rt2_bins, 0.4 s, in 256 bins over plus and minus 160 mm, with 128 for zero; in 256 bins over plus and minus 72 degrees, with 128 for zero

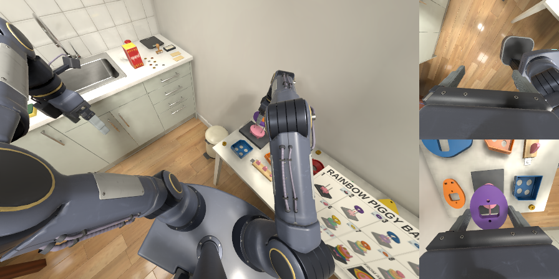R 611 -62 175, 0 0 -100, -89 46 0, 84. L 150 470 411, 0 0 -100, 0 -100 0, 110. Base. Camera 37 27 750, 49 19 -85, 37 -93 0

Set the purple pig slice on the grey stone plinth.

0 128 128 98 128 128 128 82 128 128 128 128 128 128 0 128 128 128
